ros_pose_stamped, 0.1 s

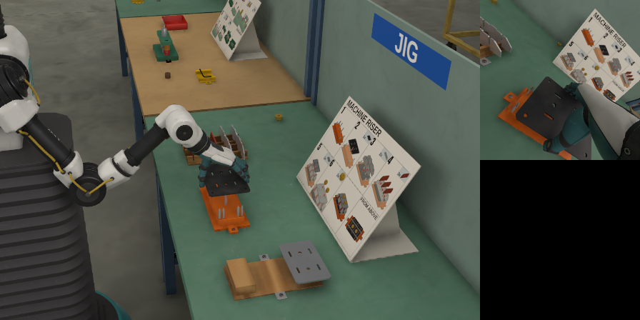R 554 -244 88, 3 1 -100, 100 2 3, 96, tips 15 -8 123, 21 116 117, 4 111 122, -12 113 117, -28 107 100. Base. Camera 221 -1607 960, 24 83 -50, 96 -27 1
pose: {position: {x: 0.5542, y: -0.2445, z: 0.0877}, orientation: {x: 0.698, y: 0.716, z: 0.014, w: 0.004}}
gripper: {position: 0.0960}
thumb: {thumb_x: 0.0154, thumb_y: -0.0079, thumb_z: 0.1227}
index: {index_x: 0.0212, index_y: 0.1158, index_z: 0.1174}
middle: {middle_x: 0.0042, middle_y: 0.1108, middle_z: 0.1215}
ring: {ring_x: -0.0124, ring_y: 0.1134, ring_z: 0.1174}
little: {little_x: -0.0283, little_y: 0.1075, little_z: 0.1002}
base: {forward: 0.0000, left: 0.0000, turn_left: 0.000}

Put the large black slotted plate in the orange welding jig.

pose: {position: {x: 0.5540, y: -0.2443, z: 0.0834}, orientation: {x: 0.698, y: 0.716, z: 0.013, w: 0.005}}
gripper: {position: 0.0908}
thumb: {thumb_x: 0.0147, thumb_y: 0.0148, thumb_z: 0.1244}
index: {index_x: 0.0207, index_y: 0.0990, index_z: 0.1225}
middle: {middle_x: 0.0038, middle_y: 0.1035, middle_z: 0.1224}
ring: {ring_x: -0.0122, ring_y: 0.1087, ring_z: 0.1192}
base: {forward: 0.0000, left: 0.0001, turn_left: 0.000}
